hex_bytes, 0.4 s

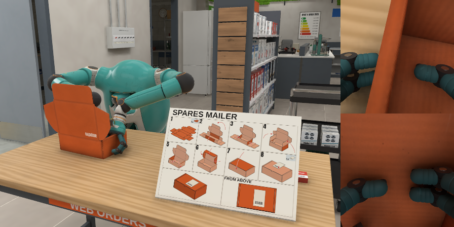R -345 504 1389, 2 100 -1, 40 0 92, 23, tips 0 -19 125, 12 21 125, -12 20 126. L -275 489 1294, -24 78 -58, -93 -2 36, 37, tips 0 27 129, 12 -26 130, -12 -27 131. Base. Camera 501, 0 24 97, 100 1 0

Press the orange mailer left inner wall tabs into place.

8007FD80D800800800BA480080080080080C80080080C80084B7FC79481E768800B5D800800800800800800800800800800800800
